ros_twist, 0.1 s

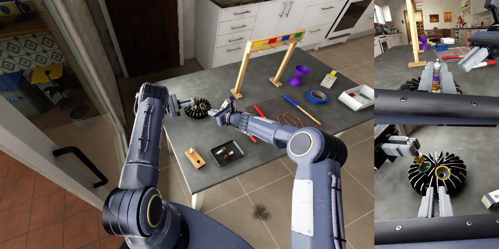R 628 237 875, 30 83 -47, 94 -34 0, 7. L 620 349 903, 68 -73 10, -71 -68 -15, 10. Camera 46 35 1531, 54 32 -78, 51 -86 -1

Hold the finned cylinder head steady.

right_twist: {linear: {x: 0.010, y: 0.020, z: -0.091}, angular: {x: 0.00, y: 0.00, z: 0.00}}
right_gripper: {position: 0.009}
left_twist: {linear: {x: 0.002, y: -0.004, z: -0.021}, angular: {x: 0.00, y: 0.00, z: 0.00}}
left_gripper: {position: 0.000}
